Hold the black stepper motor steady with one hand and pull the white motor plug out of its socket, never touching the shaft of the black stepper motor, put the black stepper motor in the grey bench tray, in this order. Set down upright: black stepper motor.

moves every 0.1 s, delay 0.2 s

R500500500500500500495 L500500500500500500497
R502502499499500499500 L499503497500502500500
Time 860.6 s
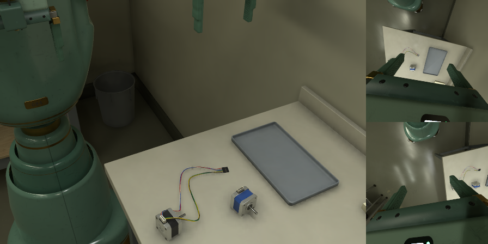C539 R432592399500600500590500543110e361544385 L523592440500600501590500544110e525562508

R506506498497499498487 L497507492499506500494
R511511496495499497500 L496513484498510500500
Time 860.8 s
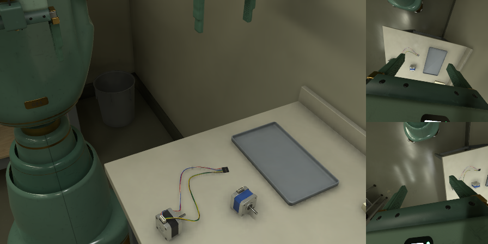C539 R432592399500600500590500543105e362544385 L523592440500600501590500544107e525562508

R515515494493499496488 L495519478497514501493
R519519492492498495500 L495522474496517501500
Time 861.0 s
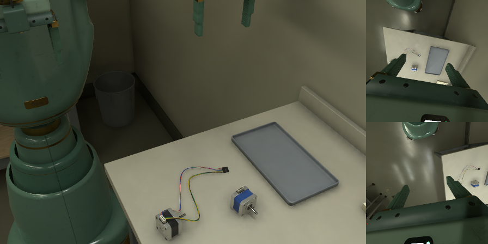C539 R434593398502600497590500544095e362545385 L522594438500600500592500539101e526562507

R522521491491498494487 L494523473496518501493
R523522491490498494500 L494524473496518501500
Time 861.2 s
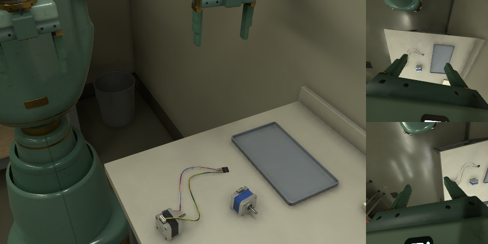C539 R436596397504600493589499545083e364546384 L521597434499600498595501531094e526564504

R524522491489497493488 L493524472496518501494
R524523491489497493500 L493524472496518500500
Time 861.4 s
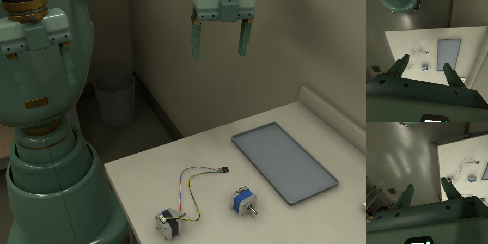C539 R443602395509598485589499546070e367548384 L520604427497600496599503515087e527567500

R524523490489498493487 L493524472496518500493
R524522490490498493500 L494523473496518501500
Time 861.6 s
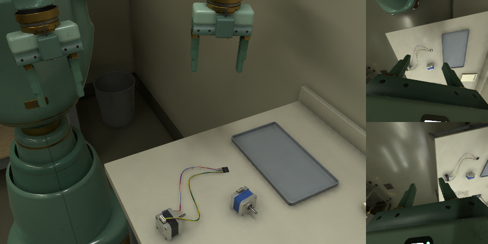C539 R447606393513597479588499548058e370550384 L519608422496600494600504505081e527569496

R524522490490498493488 L494523473496518501493
R524522491489497493500 L493524472495518501500
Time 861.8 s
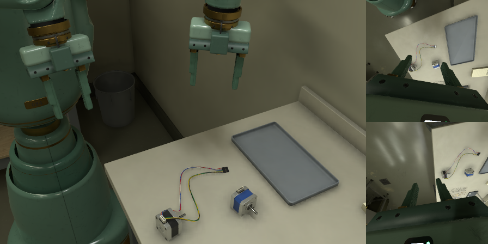C539 R453612390519593470587498550045e373553385 L517615415495600492599504488074e527572491

R524522491489497493487 L493524472495518501494
R524522491489498493500 L493523473496518500500
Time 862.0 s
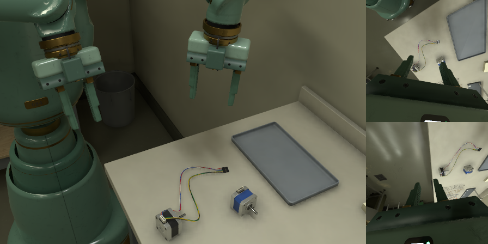C539 R458617388524590464586498551033e377556385 L515620409492599490596505474067e527575486

R523521491489498493497 L493523473496518500496
R523521491489498493500 L493524473496518501500
